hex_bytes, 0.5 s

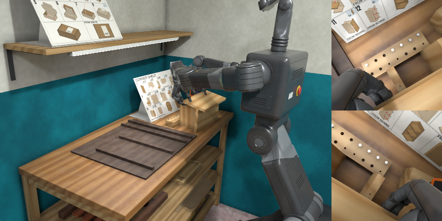R 250 520 1770, 50 75 -43, -61 66 44, 25, tips 16 17 125, 24 59 127, 6 55 125, -10 43 56, -22 42 52. L 142 517 1610, 65 73 -21, 61 -66 -44, 23, tips 14 -20 125, 24 -60 126, 6 -56 126, -10 -43 56, -23 -42 51. Base. Camera 689, 1 34 94, 100 -3 0

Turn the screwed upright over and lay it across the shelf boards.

7FB83A8458008008007737F37C07F67F08F67EA8019068048017E786F8007E08377F17BB8368008008006DC8088597F17E46B17D18016F57F380281E858803814843800800800
